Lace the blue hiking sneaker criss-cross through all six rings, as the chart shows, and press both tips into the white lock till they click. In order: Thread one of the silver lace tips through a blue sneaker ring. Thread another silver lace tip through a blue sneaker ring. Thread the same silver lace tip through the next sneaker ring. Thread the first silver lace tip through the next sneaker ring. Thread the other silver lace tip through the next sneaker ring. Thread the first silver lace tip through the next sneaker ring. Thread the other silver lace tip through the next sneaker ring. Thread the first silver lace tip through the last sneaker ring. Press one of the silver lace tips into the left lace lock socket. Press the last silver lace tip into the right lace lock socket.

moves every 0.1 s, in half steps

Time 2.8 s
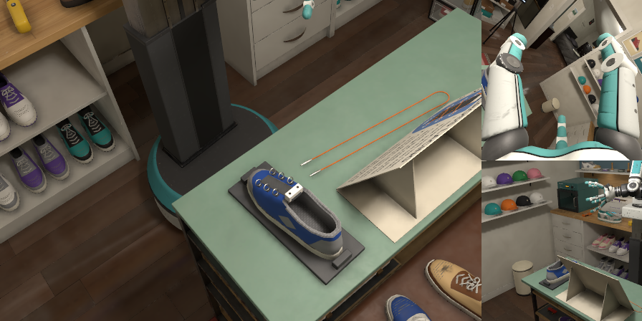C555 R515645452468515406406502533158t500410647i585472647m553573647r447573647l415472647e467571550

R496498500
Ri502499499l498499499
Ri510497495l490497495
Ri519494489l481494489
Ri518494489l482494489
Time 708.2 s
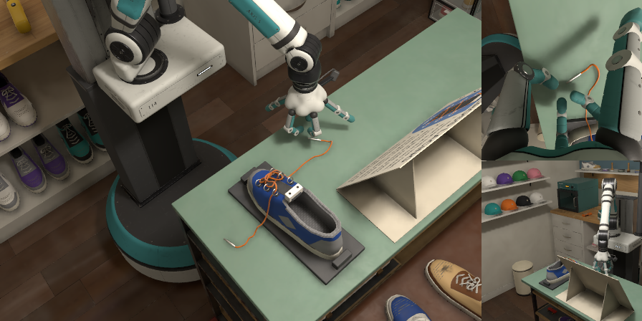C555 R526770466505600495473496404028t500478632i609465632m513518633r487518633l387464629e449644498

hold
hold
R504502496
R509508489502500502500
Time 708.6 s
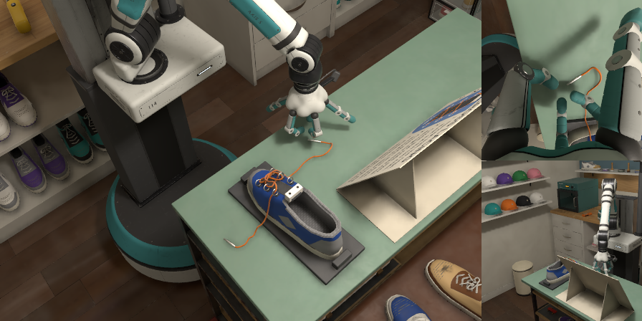C555 R526771466505600495473496404028t500478632i609465632m513518633r487518633l387464629e449644498

R519514481506502504500
R527520477506504506500
R525524479506504506500
R517522483
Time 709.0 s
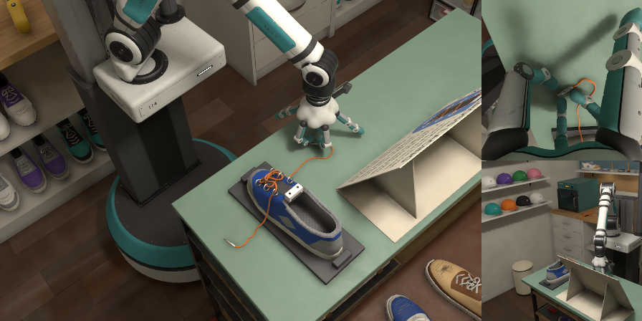C555 R532775462500600499471500404028t500478632i609465632m513518633r487518633l387464629e458649493

R507518490
R502514498500500500500
R498510500
R496508500
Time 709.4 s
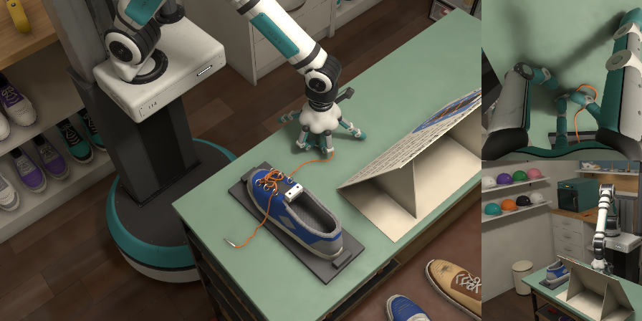C555 R533778460500600500470500404027t500478632i609465632m513517632r487517631l387464629e460651492

hold
Rt500502501m499500501r500500502
Rt500505501m497497501r502498502
Rt500505500
R496506504t500505500m497497501r503498502
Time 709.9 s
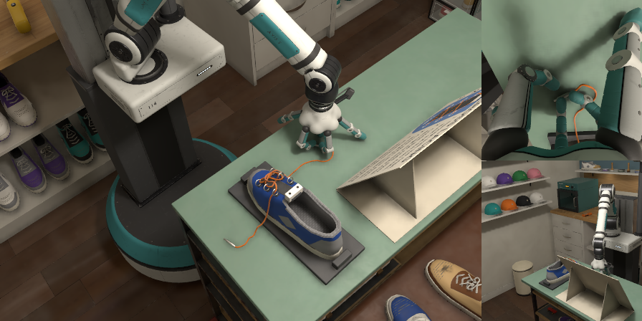C555 R533778460500600499470499404021t500482633i609465632m512515632r489514631l387464629e460651492

R496506504t500505500m497497501r503498502
Rt500505500m497497501r502498502
Rt500505500m497497501r502498502
Rt500505500m497497501r502498502
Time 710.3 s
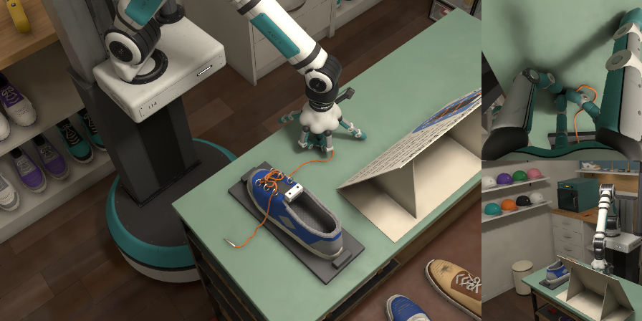C555 R533779460500600499471499404010t500488633i609465632m509510632r492510631l387464629e461651492

Rt500505500m497497501r502498502
Rt500505500m497497501r502498502
Rt500505499m496497500r502498502
Rt500505499m495496501r502499502
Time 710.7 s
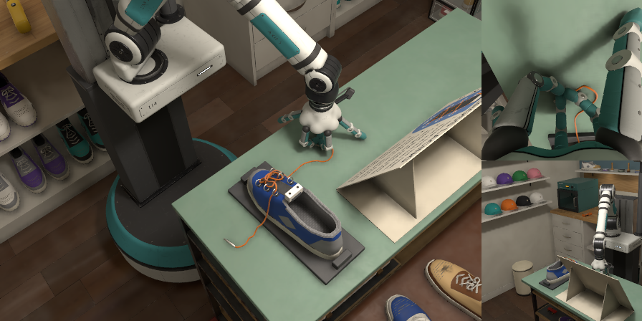C555 R533779460500600500471500404000t500493633i609465632m507506633r494506631l387464629e461651492

Rt500506500m494496502r503498503
Rm494495500r504497503
Rt500506498m494495498r505497502
Rr506496500
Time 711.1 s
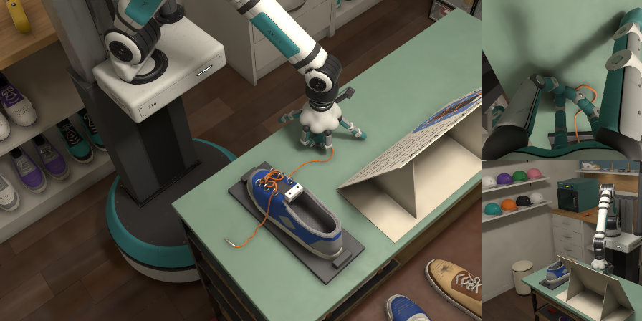C555 R533778460500600499471499404000t500494637i609465632m506504637r494504635l387464629e461651492

Rt500505495m495498497r503500498
Rt500507493i502499498m494496496r504498497l502500502
Rt500509492i499500501m493495495r505498496l506502505
Ri496501503
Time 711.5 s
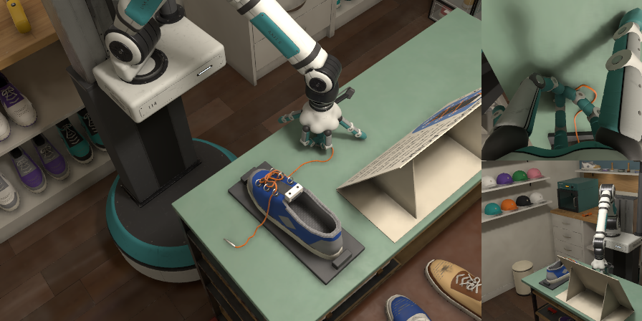C555 R533778460500600499470500404000t500494636i609465633m506504637r494503634l389464631e461651492

R494500502i495502504l506502505
R494492502t500508493l506502505
R496480500i494502504r505497497l506502505
R496468500i494502504l506502504
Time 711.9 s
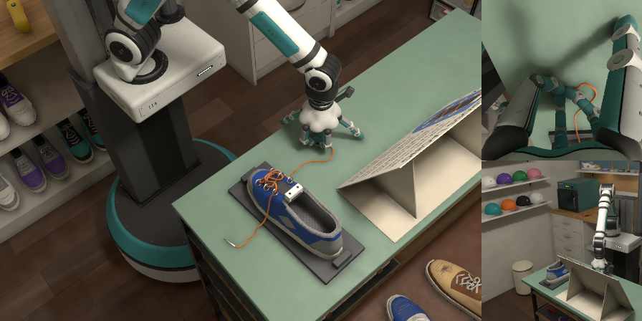C555 R533777460500600500470500404000t500494636i603467637m506504637r494504635l397467637e459650492

R496470500i494502504l505502504
R498480500i495502503l504501503
Rt500503496i499500501m495498497r504499499l501500500
Ri505498496l494498495
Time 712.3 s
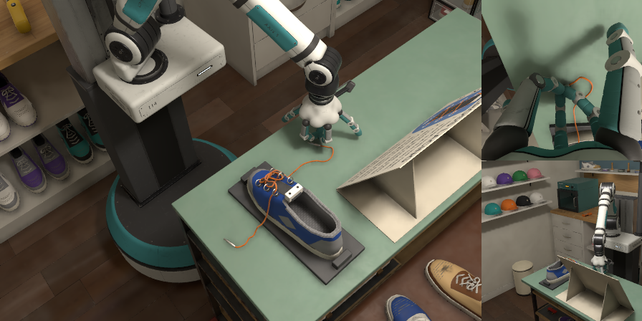C555 R533773460500600500470500404000t500493636i597469641m506504637r494504635l402468641e457649493

Rt500503496i509497493l492497494
Ri509497493r504499498l492497494
Rt500504496
Ri503499498
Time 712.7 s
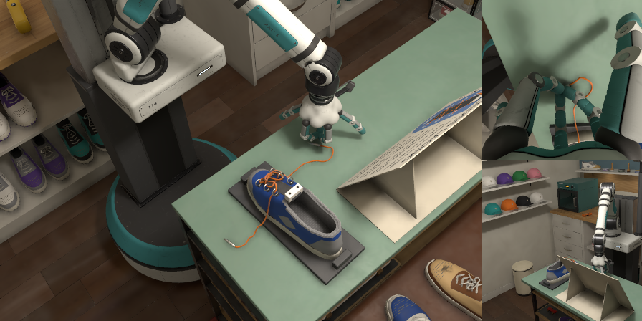C555 R533773460500600500470500404000t500493636i607465634m506504637r494504635l393465634e458649493

Rt500504496m496497497r503499498
Ri500500501
Ri499500501l501500500
Ri498501501m496498497l501501501
Rl501501501
Rt500505496i498501501l501501501
Ri499500501
Rl502500501
Rt500504496i499500501l501500501
hold
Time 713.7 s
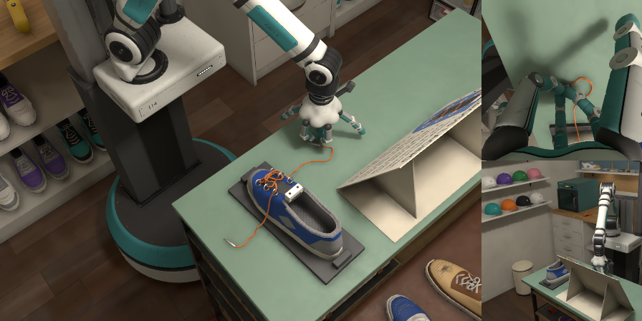C555 R533773460500600500470500404000t500493635i605466636m506504637r494504634l395466636e458649493

R490496495t500503496m497498497r502500498
R475492483498500498500t500498497i503499498m500503497r499504499l497499498
R463490474498502496500t500492498i507498495m505510500r495509499l493498494
R458488470498502496500t500490499i507498494m506510498r494510500l493498494
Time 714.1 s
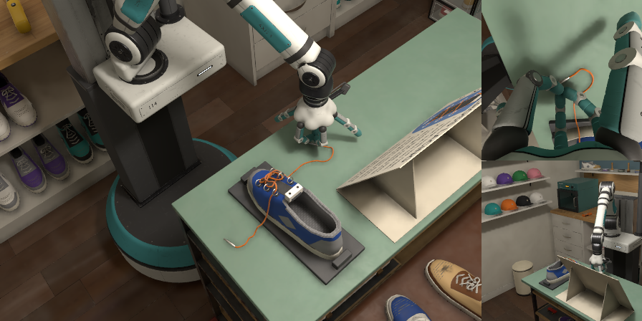C555 R529772457501600499470499405004t500490633i608465633m507507635r492507633l392465633e454647493

R465492476496500498500t500492500m504507498r496508500
R481496487498500498500i503499497l496499496
Rt500499500i503499497r500501500
Ri503499497m500501500
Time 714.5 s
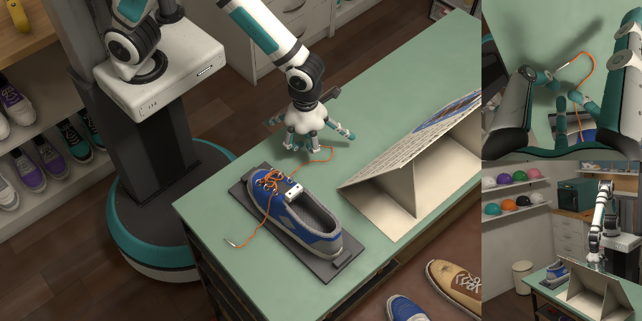C555 R524771453503600498470499405020t500482633i610464632m511514633r489514633l389464631e451646492

Ri503499497m499500500r501500500l497499497
Rt500501500
Rr501500500
Ri503499497
hold
R502500502
R512506505500502502500
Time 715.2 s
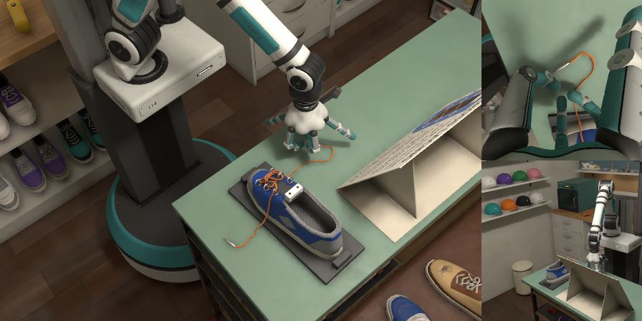C555 R525771454503600498470499405018t500483633i611464631m510514633r490514633l388464631e451646492

R522514509502506502500
R533524510504506502500
R531526510504506502500
R516524507
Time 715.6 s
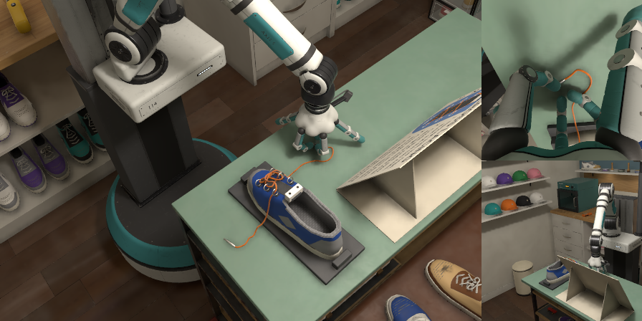C555 R531776456500600500466500406018t500483633i611464631m510514633r490514633l388464630e458650491

R504518504500502500500
R500512500
R498506500
R498502500
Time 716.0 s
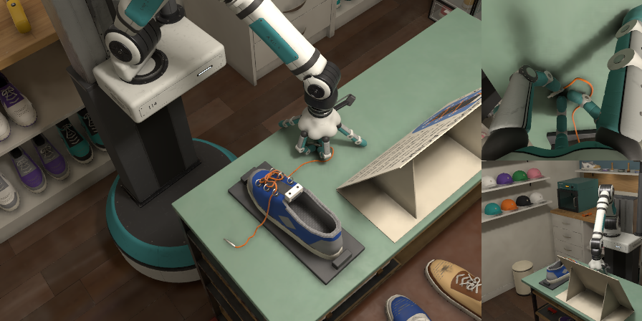C555 R532779456500600500465500406018t500483633i611464631m510514633r490514633l388464630e461652490

hold
hold
Rt500503500i502499498m498498500r502497500l499499499
Rt500505500m497496500r503496500
Rt500505500m497496500r503496500
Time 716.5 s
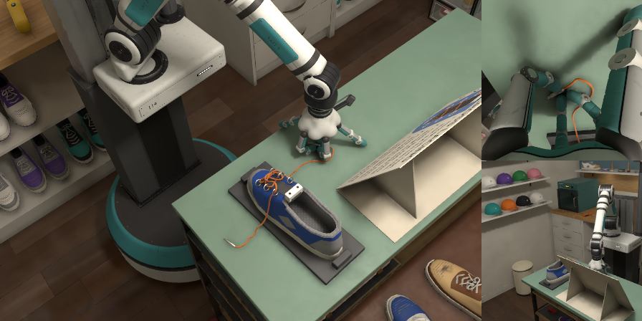C555 R532779456500600500465500406014t500486633i612464630m509512633r491512633l388464630e461652490

Rt500505500i501500499m497496500r503496500
Rt500505500m497496500r503496500
Rt500505500m496496500r503496500
Rm496495500r504495500
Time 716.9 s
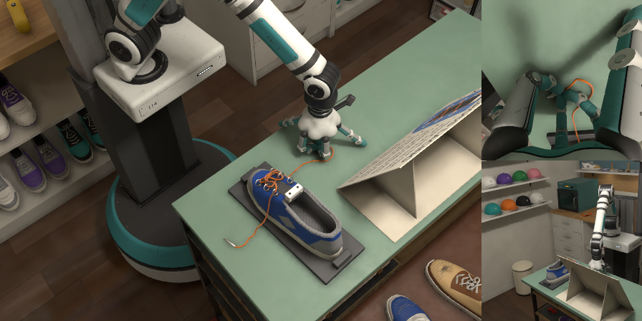C555 R532779456500600500465500406004t500491634i611464631m507508634r493508634l388463630e461652490

Rt500502498m498498498r502498498
Rt500505496i499500500m496496496r504496496l502501501
Rt500506495i496501503r504496495l505502504
Rt500506497i495502505l506502505
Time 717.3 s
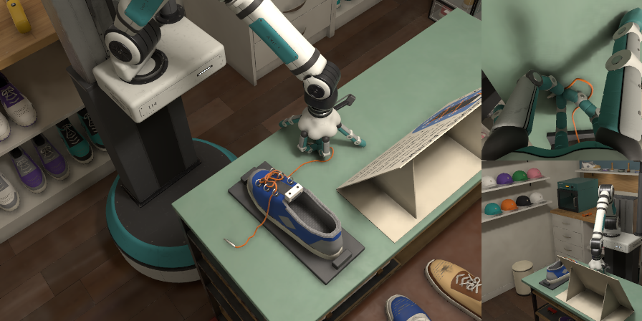C555 R532779456500600500465500406003t500491633i609465632m506507634r493508634l389464631e461652490

Ri496501503l506502505
Ri497501502l506502505
Ri497501502l506502505
Ri495502504l506502504
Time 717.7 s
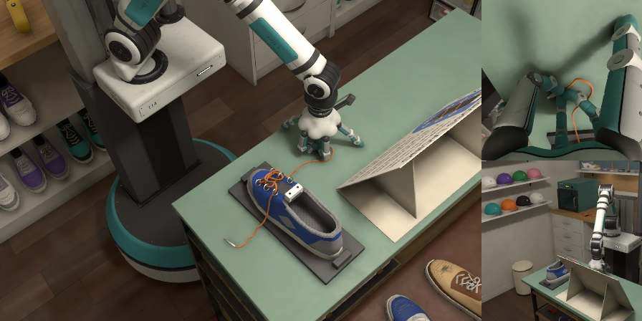C555 R532779456500600500465500406003t500492634i605466636m506507634r493508634l395466636e461652490

Ri494502504l506502504
hold
R496498500i496501503l506502504
R496494500i494502504
